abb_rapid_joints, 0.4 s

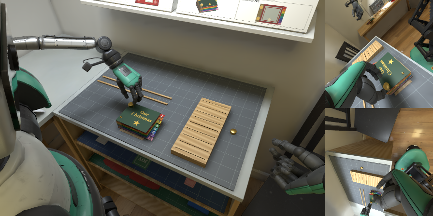R joints 60 66 -52 105 -68 67 -52, 499 -152 238, 18 97 -13, 1 -13 -99, 6, tips 15 32 124, 15 63 126, 7 44 74, -10 40 66, -21 39 60. L joints 49 93 -61 107 124 -58 -73, 382 357 99, 0 0 -100, -30 95 0, 32, tips 15 -23 124, 24 -71 125, 7 -70 125, -10 -41 66, -22 -39 59. Torso joints 284. Base. Camera 142 -237 667, 38 59 -71, 81 -59 -6
T_ROB_R: MoveAbsJ [60.4,66.0,-51.9,104.5,-68.5,66.9,-51.6], vmax, fine, tool0;
T_ROB_R: g_MoveTo 6.2;
T_ROB_R: Set_thumb [15.0,32.0,123.9];
T_ROB_R: Set_index [15.2,62.6,125.6];
T_ROB_R: Set_middle [6.6,43.8,74.1];
T_ROB_R: Set_ring [-9.7,40.2,65.8];
T_ROB_R: Set_little [-21.1,38.8,59.9];
T_ROB_L: MoveAbsJ [49.3,92.6,-60.7,106.7,123.9,-57.7,-73.5], vmax, fine, tool0;
T_ROB_L: g_MoveTo 32.4;
T_ROB_L: Set_thumb [14.8,-23.1,123.9];
T_ROB_L: Set_index [23.6,-70.7,124.9];
T_ROB_L: Set_middle [6.6,-70.2,124.8];
T_ROB_L: Set_ring [-9.9,-40.6,65.8];
T_ROB_L: Set_little [-21.7,-39.4,59.3];
Set_torso [284.2];
Set_base [0.0,0.0,0.0];

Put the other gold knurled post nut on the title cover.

T_ROB_R: g_MoveTo 6.4;
T_ROB_R: Set_thumb [15.1,32.4,124.0];
T_ROB_R: Set_index [15.2,62.1,125.4];
T_ROB_R: Set_middle [6.6,43.9,74.2];
T_ROB_R: Set_ring [-9.7,40.2,65.4];
T_ROB_R: Set_little [-20.8,38.7,59.9];
T_ROB_L: MoveAbsJ [53.1,78.7,-57.0,105.6,108.8,-60.6,-53.6], vmax, fine, tool0;
T_ROB_L: g_MoveTo 32.2;
T_ROB_L: Set_thumb [14.9,-23.2,123.9];
T_ROB_L: Set_index [23.6,-70.1,124.9];
T_ROB_L: Set_middle [6.4,-70.8,124.8];
T_ROB_L: Set_ring [-9.9,-40.0,66.1];
T_ROB_L: Set_little [-21.5,-38.9,59.6];
Set_base [0.0,-0.1,0.0];
